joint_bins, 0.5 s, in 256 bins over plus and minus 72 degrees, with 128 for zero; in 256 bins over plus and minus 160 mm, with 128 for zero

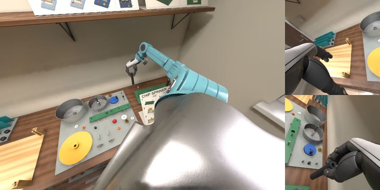R joints 15 64 6 68 85 -72 -48, 426 -587 272, 0 0 -100, 92 39 0, 10, tips 16 34 124, 25 59 126, 6 59 125. L joints 50 30 -43 119 31 -104 52, 467 152 345, 0 0 -100, -100 0 0, 96, tips 15 12 123, 21 -106 124, 4 -106 125. Torso joints 508. Base. Head -62 47. Camera 58 -70 714, 32 -60 -73, -88 -47 0

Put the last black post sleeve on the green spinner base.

110 132 144 130 138 121 113 0 127 128 128 128 128 128 128 128 128 128 128 128 128 128 128 128 255 128 128 128 128 128 128 128 128 128 128 128 128 128 128 128
